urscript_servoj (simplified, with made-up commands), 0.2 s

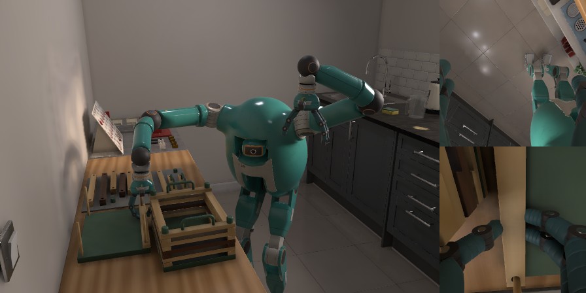R joints 107 58 -90 71 99 -74 84, 627 -251 837, 5 -1 -100, 67 -74 4, 20, tips 0 -18 145, 12 19 146, -12 19 146. L joints 140 92 -77 103 -58 115 -41, 399 313 1169, 0 0 -100, 0 -100 0, 126, tips 0 75 145, 12 -74 147, -12 -74 147. Torso joints 411. Base. Camera 1689 664 1552, -84 -45 -31, -47 88 -2
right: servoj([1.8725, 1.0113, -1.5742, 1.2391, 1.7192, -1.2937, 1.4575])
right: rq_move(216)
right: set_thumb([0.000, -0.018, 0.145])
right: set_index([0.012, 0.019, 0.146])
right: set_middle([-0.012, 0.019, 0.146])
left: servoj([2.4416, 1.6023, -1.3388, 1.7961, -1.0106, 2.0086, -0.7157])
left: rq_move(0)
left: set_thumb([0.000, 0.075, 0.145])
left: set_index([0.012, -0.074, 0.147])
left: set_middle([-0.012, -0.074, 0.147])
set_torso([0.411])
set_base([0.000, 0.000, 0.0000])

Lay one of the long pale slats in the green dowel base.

right: servoj([1.8721, 1.0119, -1.5728, 1.2424, 1.7214, -1.2934, 1.4559])
right: rq_move(241)
right: set_thumb([0.000, -0.019, 0.145])
right: set_index([0.012, 0.020, 0.146])
right: set_middle([-0.012, 0.020, 0.146])
left: servoj([2.4418, 1.6031, -1.3385, 1.7968, -1.0103, 2.0089, -0.7158])
set_base([0.000, 0.000, -0.0001])
